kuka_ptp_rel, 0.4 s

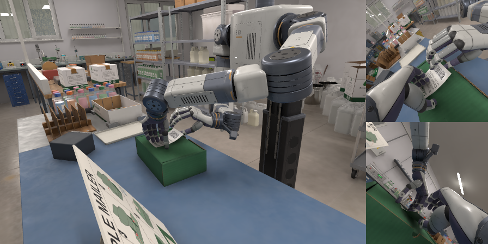R joints 7 1 -66 96 -92 -77 73, 466 43 122, 86 -29 -43, 46 6 88, 33, tips 16 20 124, 21 67 126, 4 67 125, -13 68 121, -28 70 109. L joints 73 35 -88 83 -69 58 126, 530 73 95, -9 -2 -100, 3 100 -2, 49, tips 16 -15 125, 21 -79 126, 4 -78 125, -12 -78 122, -28 -80 109. Torso joints 778. Base. Camera 743 761 428, -37 -86 -35, -91 41 -5

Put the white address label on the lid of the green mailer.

R: PTP_REL {A1 -0.98, A2 0.28, A3 -0.56, A4 1.94, A5 -0.49, A6 -0.41, A7 -1.40}
R: GRIP(26.5)
R: SET_thumb({thumb_x -0.9, thumb_y 4.0, thumb_z 0.0})
L: PTP_REL {A1 -0.08, A2 -0.16, A3 0.06, A4 -0.45, A5 0.17, A6 0.14, A7 -0.31}
L: GRIP(49.5)
L: SET_thumb({thumb_x -0.7, thumb_y -1.1, thumb_z 0.4})
L: SET_index({index_x 0.5, index_y 1.1, index_z 0.3})
